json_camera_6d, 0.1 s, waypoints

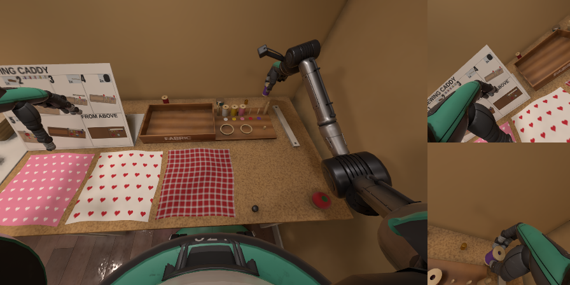R 233 -238 607, -9 48 87, 26 -84 48, 20, tips 15 28 124, 25 62 126, 6 63 125, -10 43 56, -22 42 51. L -384 -40 365, -1 57 82, 4 82 -57, 96, tips 15 12 123, 21 -106 124, 4 -106 125, -13 -107 122, -28 -104 102. Base. Camera 1298, 0 -57 -82
{"right": {"position": [0.233, -0.238, 0.607], "rotation": [-0.960, -0.275, 0.046, 0.262, -0.835, 0.484], "gripper": 0.020, "thumb": [0.015, 0.028, 0.124], "index": [0.025, 0.062, 0.126], "middle": [0.006, 0.063, 0.125], "ring": [-0.010, 0.043, 0.056], "little": [-0.022, 0.042, 0.051]}, "left": {"position": [-0.384, -0.040, 0.365], "rotation": [0.999, -0.025, 0.031, 0.039, 0.821, -0.570], "gripper": 0.096, "thumb": [0.015, 0.012, 0.123], "index": [0.021, -0.106, 0.124], "middle": [0.004, -0.106, 0.125], "ring": [-0.013, -0.107, 0.122], "little": [-0.028, -0.104, 0.102]}, "base": [0.000, 0.000, 0.000]}

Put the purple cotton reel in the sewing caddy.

{"right": {"position": [0.219, -0.225, 0.598], "rotation": [-0.991, -0.120, -0.059, 0.075, -0.862, 0.501], "gripper": 0.006, "thumb": [0.017, 0.043, 0.120], "index": [0.023, 0.054, 0.123], "middle": [0.006, 0.059, 0.124], "ring": [-0.010, 0.043, 0.056], "little": [-0.021, 0.042, 0.051]}, "left": {"position": [-0.384, -0.040, 0.364], "rotation": [0.999, -0.023, 0.024, 0.032, 0.821, -0.571], "gripper": 0.096, "thumb": [0.015, 0.012, 0.123], "index": [0.021, -0.106, 0.124], "middle": [0.004, -0.106, 0.125], "ring": [-0.013, -0.107, 0.122], "little": [-0.028, -0.104, 0.102]}, "base": [0.000, 0.000, 0.001]}
